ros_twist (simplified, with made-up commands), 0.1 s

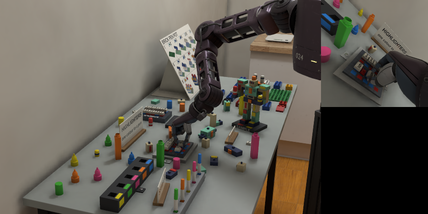R 373 -295 821, -1 0 -100, 69 -72 -1, 5, tips 13 26 104, 13 50 105, 6 38 52, -8 36 47, -18 35 43. Base. Camera 1092 1074 1519, -40 -85 -35, -91 42 1

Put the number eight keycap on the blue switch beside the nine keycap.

twist: {linear: {x: 0.000, y: 0.000, z: 0.000}, angular: {x: 0.00, y: 0.00, z: 0.00}}
gripper: {position: 0.007}
thumb: {thumb_x: 0.000, thumb_y: -0.037, thumb_z: 0.005}
index: {index_x: -0.004, index_y: 0.032, index_z: 0.006}
middle: {middle_x: 0.000, middle_y: 0.000, middle_z: 0.000}
ring: {ring_x: 0.000, ring_y: 0.000, ring_z: 0.000}
little: {little_x: 0.000, little_y: 0.000, little_z: 0.000}
cmd_vel: {linear: {x: 0.000, y: 0.000}, angular: {z: 0.00}}
